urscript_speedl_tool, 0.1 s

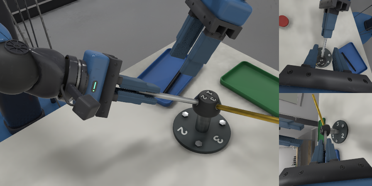R 18 364 375, 88 42 20, -27 81 -52, 9. L 76 304 393, -40 91 -14, -24 4 97, 40. Camera 498, 0 70 72, 100 0 0

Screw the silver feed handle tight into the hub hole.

speedl(in_tool([-0.002, 0.002, -0.005, -0.02, 0.01, 0.35]), a=5) # right
rq_move(189) # right
speedl(in_tool([-0.001, 0.001, 0.000, 0.00, 0.00, 0.00]), a=5) # left
rq_move(146) # left
